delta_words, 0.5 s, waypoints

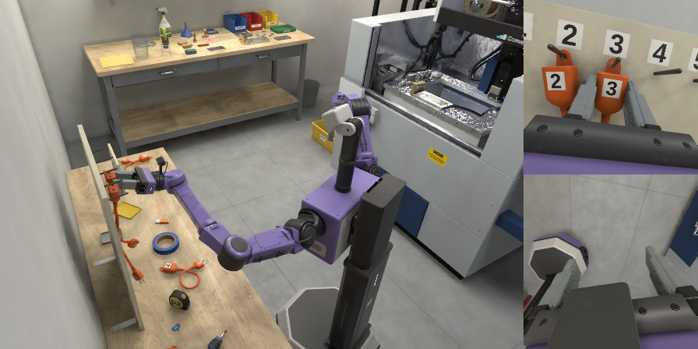R 430 1070 1853, 0 100 0, 66 0 75, 94. L -458 743 984, -82 -36 -45, -48 0 88, 39. Base. Camera 1240, 1 59 81, 100 -2 0

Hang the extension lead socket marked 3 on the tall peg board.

R right 0 L left 2 down 1 near 2 tipaway 0 close 10 B500500500
